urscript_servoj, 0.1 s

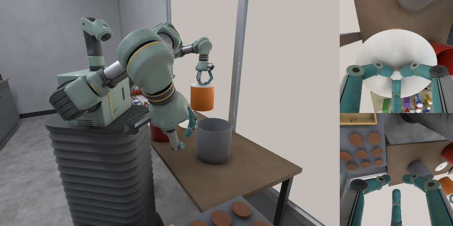R joints 121 -16 99 109 19 140 -57, 429 -309 364, 17 47 -87, -14 88 45, 28, tips 0 -22 146, 19 11 147, -19 11 147. L joints 128 63 -115 87 -118 126 -136, 463 453 347, -2 -1 -100, -40 -91 2, 16, tips 0 16 132, 14 -7 132, -13 -8 133. Torso joints 355. Base. Camera 492 -731 589, -19 92 -34, 98 19 -3
servoj([2.1179, -0.2719, 1.7318, 1.9064, 0.3289, 2.4368, -0.9969]) # right
rq_move(205) # right
set_thumb([0.000, -0.022, 0.146]) # right
set_index([0.019, 0.011, 0.147]) # right
set_middle([-0.019, 0.011, 0.147]) # right
servoj([2.2362, 1.0945, -2.0009, 1.5223, -2.0567, 2.2058, -2.3763]) # left
rq_move(227) # left
set_thumb([0.000, 0.016, 0.132]) # left
set_index([0.014, -0.007, 0.132]) # left
set_middle([-0.013, -0.008, 0.133]) # left
set_torso([0.355])
set_base([0.000, 0.000, 0.0000])

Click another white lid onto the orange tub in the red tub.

rq_move(204) # right
servoj([2.2396, 1.0927, -2.0018, 1.5190, -2.0569, 2.2097, -2.3800]) # left
rq_move(253) # left
set_thumb([0.000, 0.000, 0.120]) # left
set_index([-0.007, 0.004, 0.113]) # left
set_middle([0.008, 0.005, 0.113]) # left
set_base([0.000, -0.004, 0.0228])
